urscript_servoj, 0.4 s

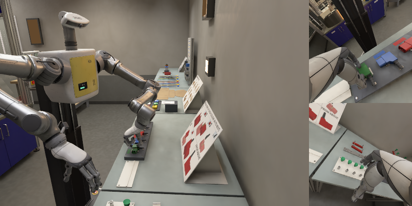R joints 42 109 -76 114 -114 19 -140, 443 -504 1021, 0 0 -100, 100 0 0, 104, tips 9 -10 133, 25 112 135, 6 113 135, -11 113 131. L joints 59 18 -74 99 91 -89 -78, 424 -42 899, 9 11 -99, 97 19 11, 12, tips 16 -31 122, 18 -70 124, 7 -48 70, -11 -46 62. Torso joints 851. Base. Camera 878 -979 1475, -31 90 -30, 95 32 -3
servoj([0.7333, 1.9074, -1.3221, 1.9953, -1.9863, 0.3316, -2.4371]) # right
rq_move(0) # right
set_thumb([0.009, -0.010, 0.133]) # right
set_index([0.025, 0.112, 0.135]) # right
set_middle([0.006, 0.113, 0.135]) # right
set_ring([-0.011, 0.113, 0.131]) # right
servoj([1.0269, 0.3211, -1.2948, 1.7333, 1.5905, -1.5618, -1.3594]) # left
rq_move(226) # left
set_thumb([0.016, -0.031, 0.122]) # left
set_index([0.018, -0.070, 0.124]) # left
set_middle([0.007, -0.048, 0.070]) # left
set_ring([-0.011, -0.046, 0.062]) # left
set_torso([0.851])
set_base([0.000, 0.000, 0.0000])

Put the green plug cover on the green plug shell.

set_middle([0.007, 0.113, 0.135]) # right
servoj([1.0194, 0.3185, -1.2880, 1.7073, 1.5997, -1.5578, -1.4058]) # left
rq_move(255) # left
set_thumb([0.018, -0.036, 0.120]) # left
set_index([0.019, -0.065, 0.122]) # left
set_middle([0.007, -0.048, 0.069]) # left
set_ring([-0.011, -0.046, 0.061]) # left
set_base([0.000, 0.000, 0.0004])
